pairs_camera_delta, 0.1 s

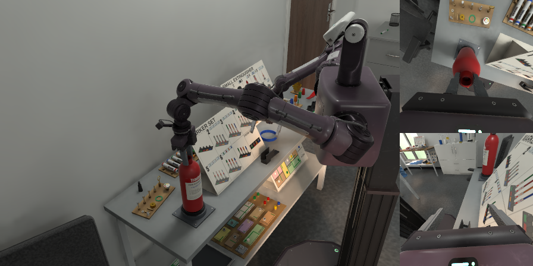R 302 -3 1674, -33 84 -44, -91 -17 37, 108. L -45 98 1342, 14 85 51, 41 -52 75, 31. Base. Camera 1084, -7 -84 -54

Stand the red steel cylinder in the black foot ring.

R: position x=+0 y=+0 z=+0 | L: position x=+1 y=+2 z=+1 grip=-31 | base forward=+0 left=+0 turn_left=+0.0
